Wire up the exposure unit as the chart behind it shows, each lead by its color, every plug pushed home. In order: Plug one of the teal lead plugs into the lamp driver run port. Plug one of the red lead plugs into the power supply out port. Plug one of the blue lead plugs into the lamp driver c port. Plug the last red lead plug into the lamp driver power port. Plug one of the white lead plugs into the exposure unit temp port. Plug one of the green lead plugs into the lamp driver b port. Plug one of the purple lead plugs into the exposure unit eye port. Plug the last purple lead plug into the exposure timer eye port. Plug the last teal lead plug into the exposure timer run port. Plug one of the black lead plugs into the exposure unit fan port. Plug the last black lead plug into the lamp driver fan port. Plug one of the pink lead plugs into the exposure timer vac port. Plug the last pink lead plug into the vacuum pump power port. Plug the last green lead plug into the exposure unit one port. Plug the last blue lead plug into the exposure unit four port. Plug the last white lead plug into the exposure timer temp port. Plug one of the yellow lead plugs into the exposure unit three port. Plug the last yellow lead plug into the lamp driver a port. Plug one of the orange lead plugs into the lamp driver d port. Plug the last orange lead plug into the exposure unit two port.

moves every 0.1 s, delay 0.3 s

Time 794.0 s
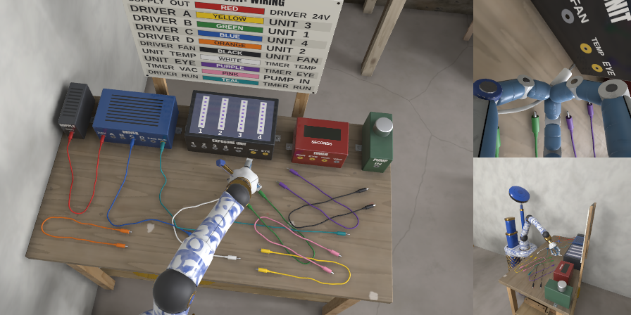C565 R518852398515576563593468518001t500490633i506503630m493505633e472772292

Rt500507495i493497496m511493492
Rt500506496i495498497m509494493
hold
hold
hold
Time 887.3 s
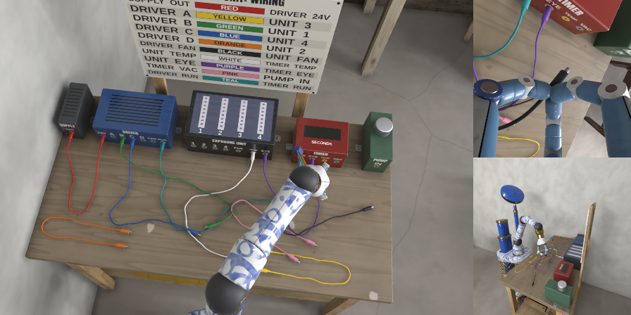C565 R560824378529588538595476483001t500490633i505503631m492506634e497767286

R459515503504491498500i494497496m510492492
R459515504505491498500i495497496
R460516506505490498500m509493492
R461517509506490498500
R463518513507491498500
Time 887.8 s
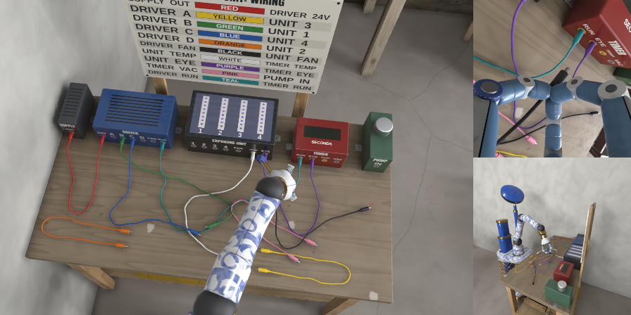C565 R537832380525584548596473498001t500490633i505503631m492506634e492763276

R464519515508491498500i494497496m510492492
R466521518509491498500t500508494i493496495m511492491
R469521520510491498500t500509494i492496494m512491490
R474520524510492498500i492495494
R481519526509493498500
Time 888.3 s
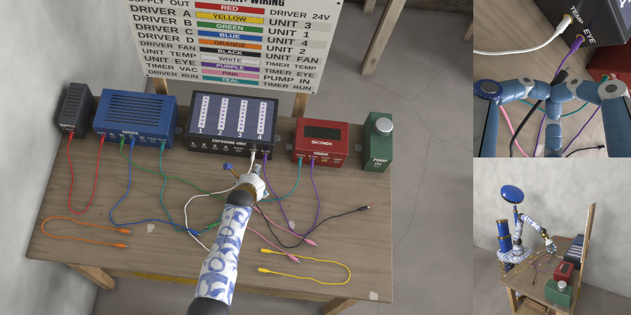C565 R515843389519575564594467512001t500490633i505503631m492506634e488764277

R490515525t500509493
R498509521502498500500
R500504512
hold
R500500500501500500500t500508494i493496495m511492491
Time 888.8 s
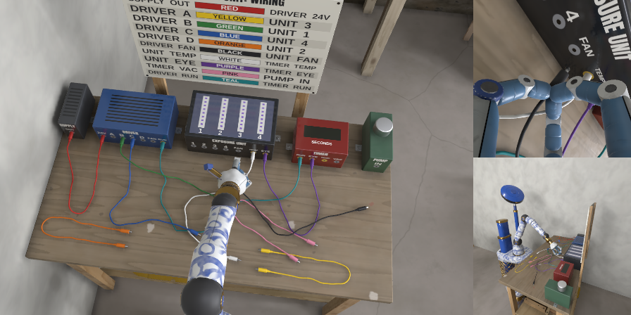C565 R506852401514566574591462517001t500490633i505503631m492506634e486768288

R501500500t500507495i495497496m509493492
hold
hold
hold
R499498505498499500500
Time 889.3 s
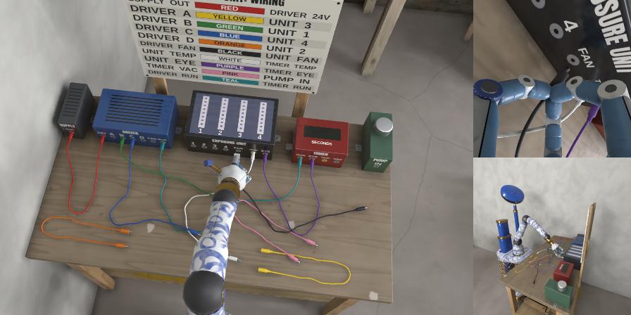C565 R506852404513565574591462517001t500490633i505503631m492506634e486769289

R499496509496498501500
R501499508497498501500
R503503505
R502503504
R501501504
R501499504
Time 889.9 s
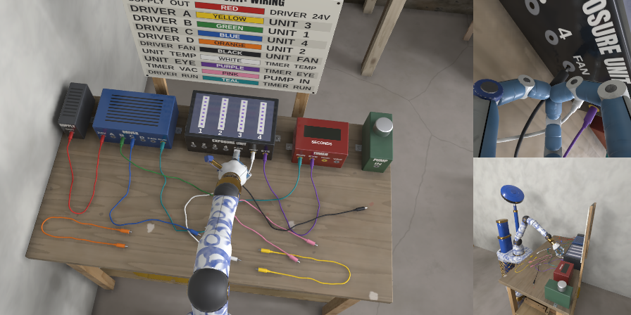C565 R506852406511568572591464520001t500490633i505503631m492506634e490770292

R501499504
R500499503500500500500i494497496m510493492
Rt500508494i493496495m511492491
Rt500509493i492496494m512491490
Rt500510493m513491489
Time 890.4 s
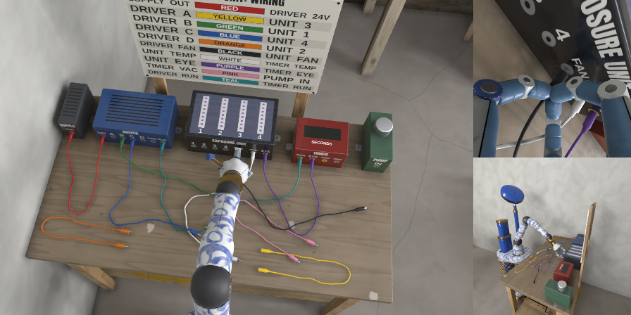C565 R507852408511569572591464521001t500490633i505503631m492506634e490770293

R500500502
R500500504
R500499507
R500499509
R501500510
R501500511
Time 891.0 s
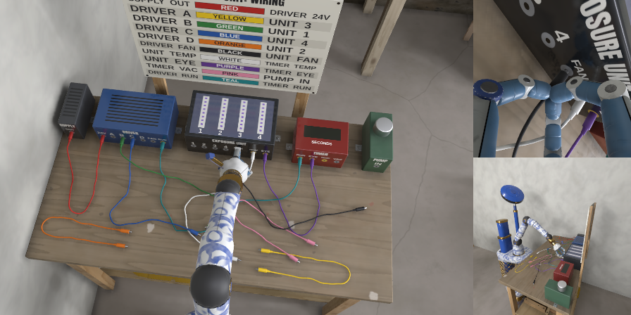C565 R506852409511569572591464521001t500490633i505503630m492506634e490771294

R501500510
hold
hold
R501500506
R500500503t500510494m513492490
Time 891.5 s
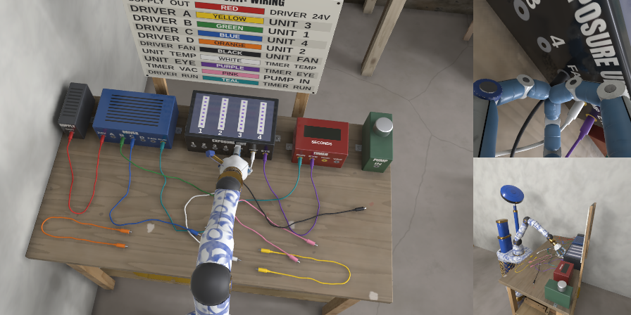C565 R507852410511569571591464521001t500490633i504502630m491505634e490772295

R500500501t500507495i496498497m509494493
R500500500t500500498i503502501m501499497
R500500499t500496499i508505502m496502498
R500499498t500495500i509506503m495502499
R499496495t500495500m494502500
R499493492m497501501
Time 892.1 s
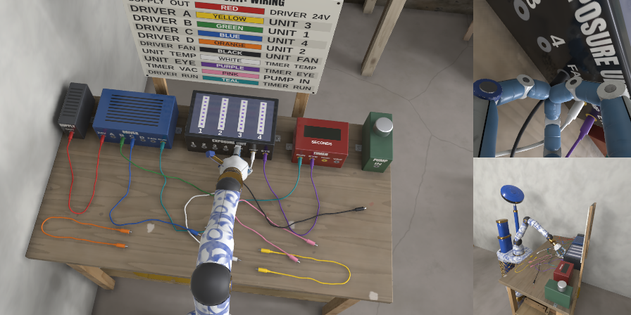C565 R507852410511569572591464521003t500489632i507504630m491506632e490771294

R498490488t500496500i503502500m497502500
R498486485
R497480481t500498500
R498477479
R499485486
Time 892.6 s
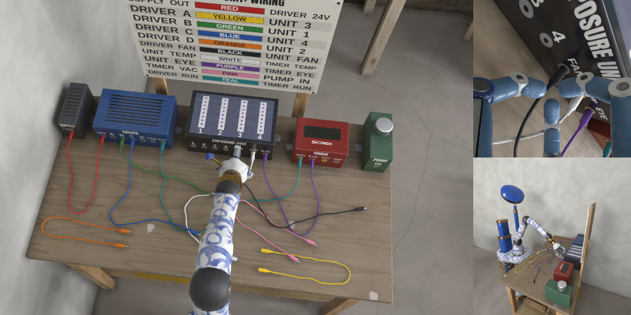C565 R506849406511568572591464520017t500483632i514508633m486508632e489768288

hold
hold
R500500500
R502499499499501500500t500497500i503501500m497501500
R511500496496504501500i503502500m497502500
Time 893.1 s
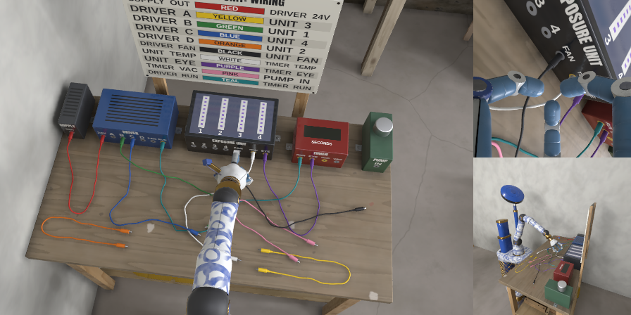C565 R505842399511568572591464520020t500482632i515509633m485509632e489765281

R524501493491507502500
R537501489487513503500i502501500
R546501487484518504500
R552501485484520505500
R556501483486522506500
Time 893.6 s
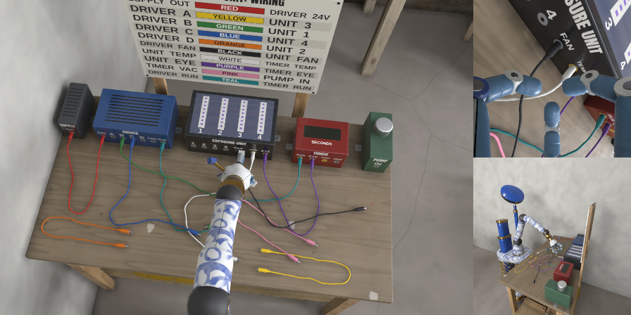C565 R513842396515575564593468516026t500479632i518511633m482511632e490766282

R558501482489522506500
R557501483492522505500
R557500483495522503500
R557500482498522500500
R557500481500522498500
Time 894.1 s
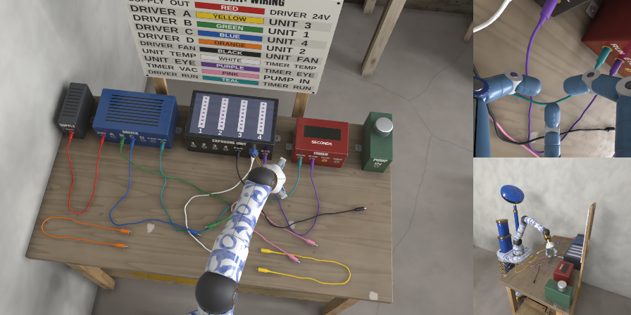C565 R546843385525591533596480481027t500479632i519511633m482511632e496770293

R556501482502522497500
R555506482503522494500
R554511482503522492500
R550517484504521490500
R544522486503519489500
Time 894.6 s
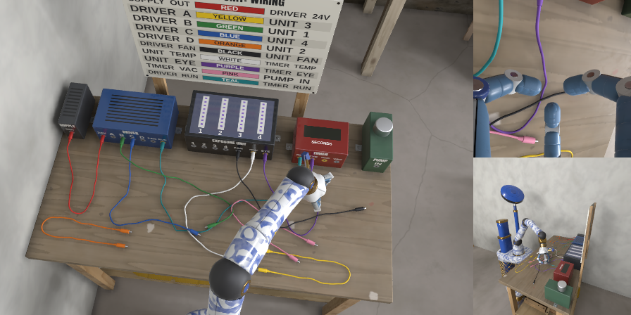C565 R574844375537591521582479447027t500479632i519511633m482511632e502776300

R529525491502513491500
R515525496501507494500
R505516498
hold
hold
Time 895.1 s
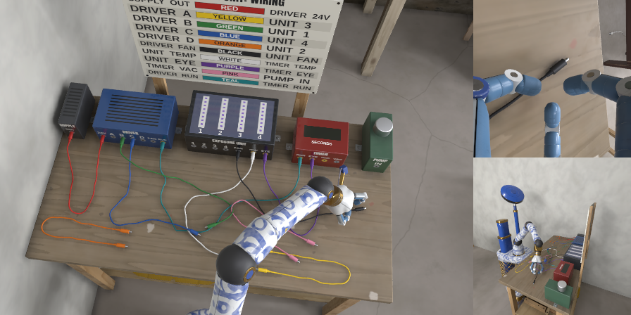C565 R597856367556583509555472422027t500479632i519511633m482511632e504784309

hold
R506503501
R511506502
R512509502
R511510501501499500500
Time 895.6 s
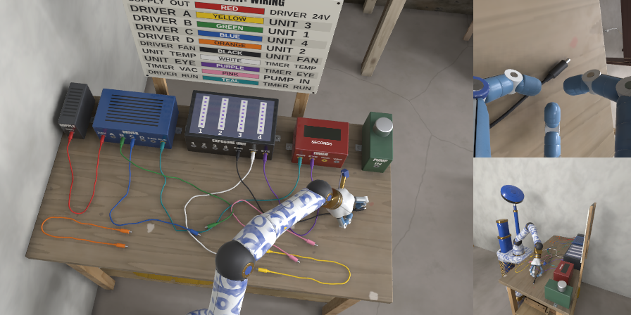C565 R599858367557582509555471422027t500479632i519511633m482511632e504785310

R507510501501499500500
R503509500t500503500i498499500m502499500
R501506500t500505500i496498500m504497500
R501503500
R501503499t500504500i496497500m504497500
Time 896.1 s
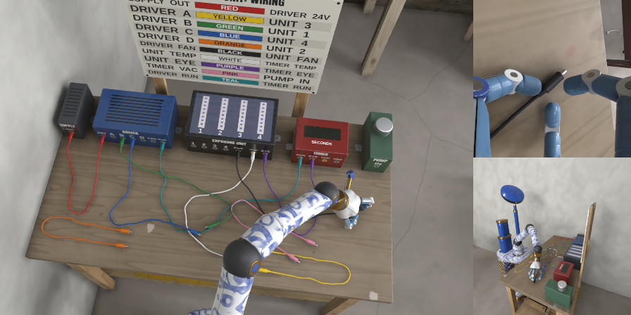C565 R603863368556582510556471422027t500479632i519511633m482511632e508788312

R501504499t500503501i496497500m504497500
Rt500503501i496497500m504497500
Rt500503501i495498500m504497501
Rt500504500i495498500m504497500
R501503499t500504500i499500500m504497500
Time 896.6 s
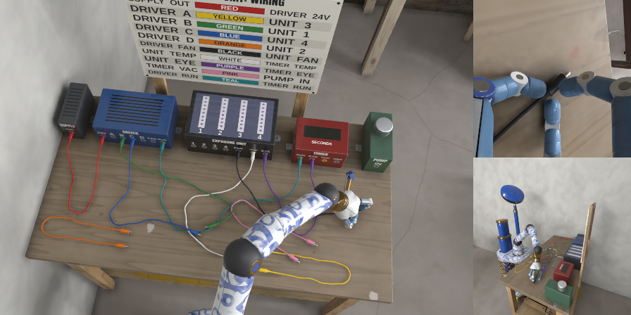C565 R603864368556582511556472422014t500485632i514507633m487508632e508788312

Rt500501499i498499499m501499499
Rt500503497i495497496m504497496
R501501500i494497496m505497495
R501498500
R501494500t500504497i497498499m505496496
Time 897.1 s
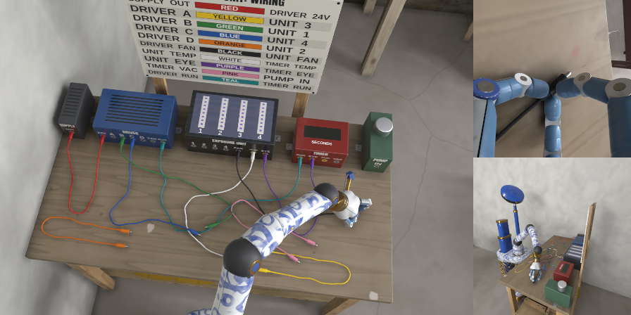C565 R603864368556582511556472422009t500487633i512507633m490506633e508788312

R501490499m506496495
R500488499t500503498i498499499m504497497
R500487500
R500485501
R500485500
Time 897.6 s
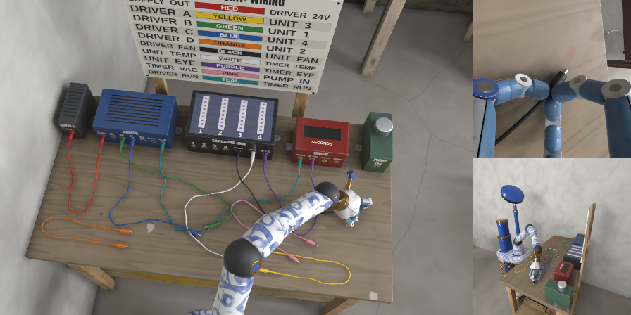C565 R604861368556582510556472422004t500488632i508504630m492506632e508787311

R500490500
Rt500502499i500500501m502497498
hold
hold
R491489501500498501500t500505498i497499499m506496496
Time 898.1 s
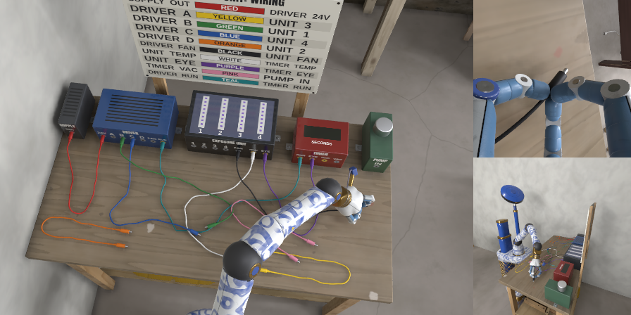C565 R603854368556582510556472422003t500488632i506504629m492506632e508785310

R480477502499496502500t500505497i496498498m507495495
R470466503499494504500t500506497
R465460504498492506500i496498497m508494494
R461455504498490506500t500507496i495497496m509493493
R459452504498489506500t500508495i494497495m510492492
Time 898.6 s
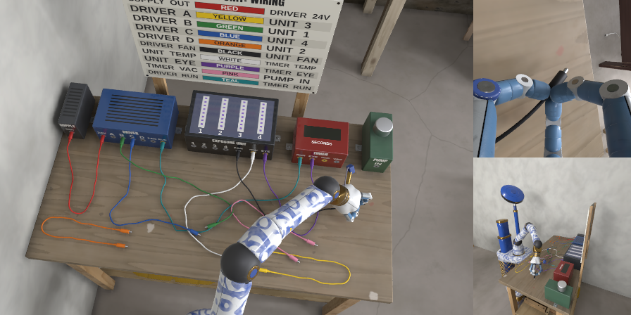C565 R595846369553584513561473425002t500489632i505503630m492506632e504780305

R458452505498489506500i493496495m511492492
R457454505498489505500
R451462505497489504500
R445472505497489504500
R440486505498489503500
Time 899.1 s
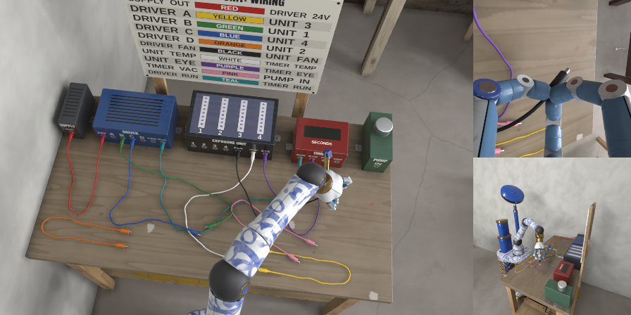C565 R575823371542588519576477439001t500490632i505503629m492506633e499772294

R437497505499489503500
R436501505499490502500
R437503504498490502500
R436504504499489501500
R437504504500489500500
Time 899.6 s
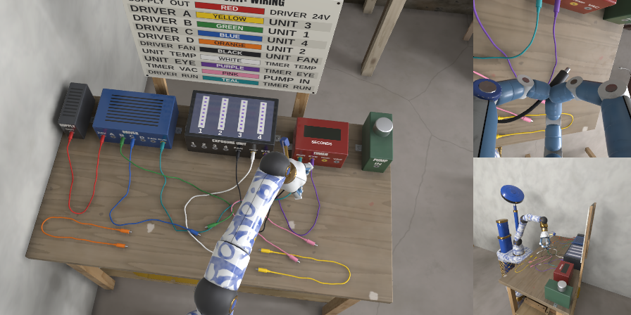C565 R539814375533591525589479458001t500490632i505502630m492506633e490766284

R437503504500489500500t500507495i494497496m510493492
R437503505501489500500t500506496i495498497m509493493
R437504504502489499500i496498498m508494494
R437504504502489499500
R438508507503489498500
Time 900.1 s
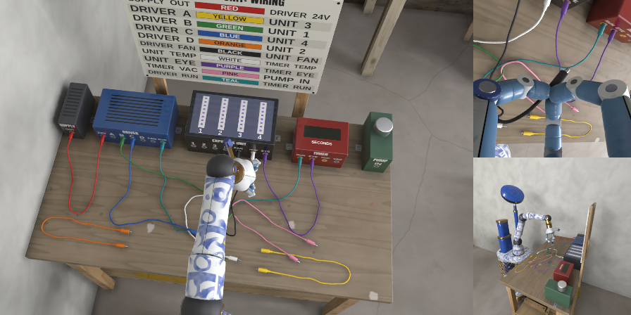C565 R504816378528591532595479478001t500490632i505502630m492506633e484764277

R439513510504489498500
R444521515505488498500
R449528520506488498500t500507495i494497496m509493492
R453533524507489497500t500508495m510492492
R455536525508489497500t500509494i492496494m511492490
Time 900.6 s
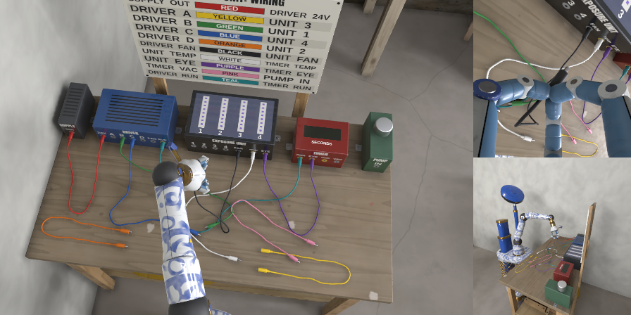C565 R470822383524587543597475497001t500490633i505502630m493506633e477766279

R456537525510489498500
R457537526511489498500
R461535529511489497500
R467532532510490498500
R481525531507493499500
